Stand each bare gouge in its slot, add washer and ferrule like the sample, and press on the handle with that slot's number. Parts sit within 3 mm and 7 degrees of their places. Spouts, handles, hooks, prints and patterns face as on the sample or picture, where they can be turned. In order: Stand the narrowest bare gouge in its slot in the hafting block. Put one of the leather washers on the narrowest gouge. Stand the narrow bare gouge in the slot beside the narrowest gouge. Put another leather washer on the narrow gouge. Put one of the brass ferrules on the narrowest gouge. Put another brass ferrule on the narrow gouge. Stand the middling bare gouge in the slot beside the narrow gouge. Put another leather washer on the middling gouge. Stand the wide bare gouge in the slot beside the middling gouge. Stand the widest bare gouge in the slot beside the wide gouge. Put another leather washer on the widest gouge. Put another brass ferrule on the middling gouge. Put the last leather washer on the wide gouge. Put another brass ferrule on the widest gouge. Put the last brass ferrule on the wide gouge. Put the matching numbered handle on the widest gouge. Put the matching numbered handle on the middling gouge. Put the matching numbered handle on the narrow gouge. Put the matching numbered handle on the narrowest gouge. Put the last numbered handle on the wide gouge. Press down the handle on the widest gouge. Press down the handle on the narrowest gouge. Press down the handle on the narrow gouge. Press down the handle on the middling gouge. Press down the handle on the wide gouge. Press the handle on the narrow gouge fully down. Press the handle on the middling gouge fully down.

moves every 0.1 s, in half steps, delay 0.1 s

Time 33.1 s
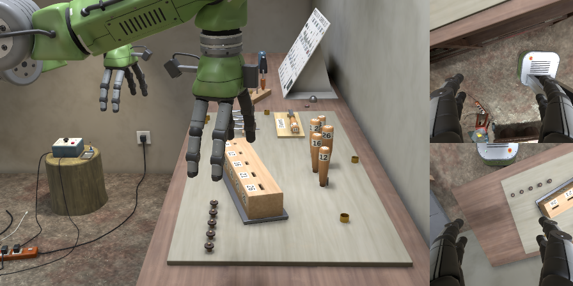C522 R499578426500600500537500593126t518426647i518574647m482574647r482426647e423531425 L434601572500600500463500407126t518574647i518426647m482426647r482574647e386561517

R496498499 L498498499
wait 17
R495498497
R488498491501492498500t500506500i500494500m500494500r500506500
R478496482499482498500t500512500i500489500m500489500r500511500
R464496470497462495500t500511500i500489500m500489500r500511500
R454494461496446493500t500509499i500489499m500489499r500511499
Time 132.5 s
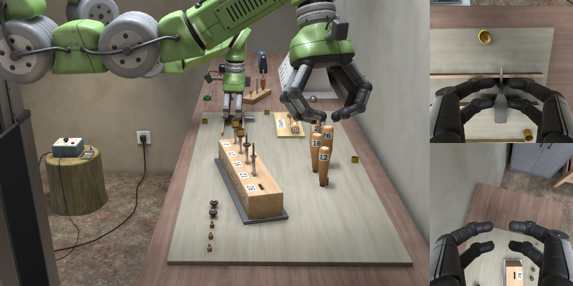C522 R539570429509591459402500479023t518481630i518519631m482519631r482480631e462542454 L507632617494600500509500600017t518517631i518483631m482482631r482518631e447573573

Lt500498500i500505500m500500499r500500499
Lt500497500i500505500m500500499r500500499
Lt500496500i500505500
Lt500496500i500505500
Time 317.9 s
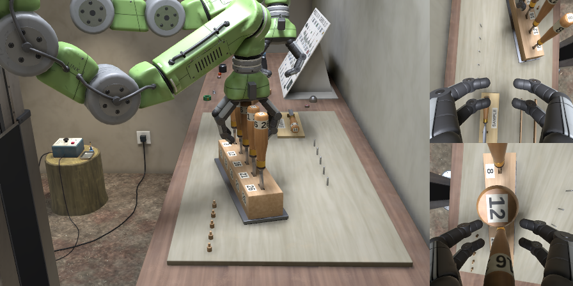C522 R512603505499600505598500519060t518462639i518538639m482538639r482462639e447567471 L535587564499594466400500503035t518525631i518475631m482475631r482526631e463546565

R502442498
R508420498
R518404499
R530398498
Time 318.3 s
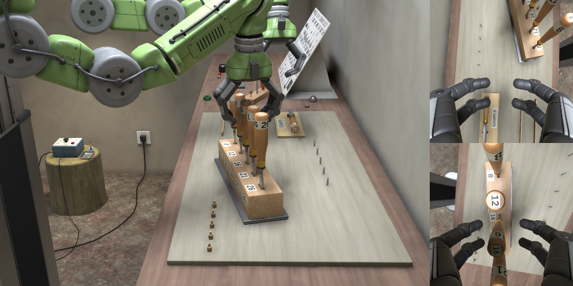C522 R514588505499600505598500519060t518462639i518538639m482538639r482462639e449555472 L535587564499594466400500503035t518525631i518475631m482475631r482526631e463546565

R550400495
R566410490
R579432481
R588450471
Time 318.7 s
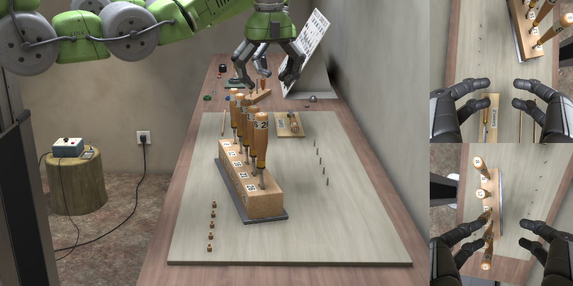C522 R527570503499600505598500519060t518462639i518538639m482538639r482462639e461536474 L535587564499594466400500503035t518525631i518475631m482475631r482526631e463546565

R589478455
R585498439
R570520424
R551534413
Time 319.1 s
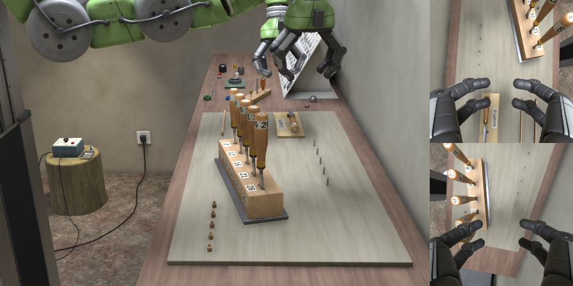C522 R543568495498600505598501519060t518462639i518538639m482538639r482462639e472532472 L536587564499594466400500503035t518525631i518475631m482475631r482526631e463546565

R528546404
R508550399
R490550398
R478548401
